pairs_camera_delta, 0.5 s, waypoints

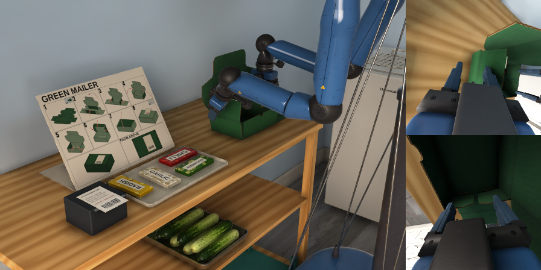R 238 -138 1981, 1 92 39, -76 -25 60, 87. L 49 -83 1791, -17 44 88, 58 -68 45, 48. Base. Camera 731, 0 -92 -39

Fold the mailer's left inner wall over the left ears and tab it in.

R: position x=+1 y=+10 z=+5 rotation rx=-0.4 ry=+0.0 rz=-0.3 grip=+1 | L: position x=+19 y=-19 z=+29 rotation rx=-12.6 ry=-4.2 rz=+9.6 grip=+12 | base forward=+0 left=+0 turn_left=+0.0
